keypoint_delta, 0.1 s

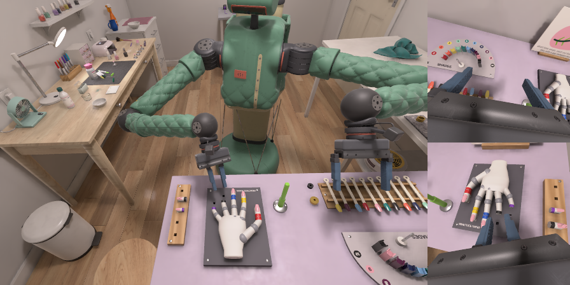R -22 600 393, 18 75 -64, -95 -3 -31, 25. L 351 482 298, -3 72 -70, -100 -1 4, 110. Base. Camera 675, -5 71 71, 100 7 0

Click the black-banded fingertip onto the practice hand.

R465499491523501518529501505 L500500500 B500500500
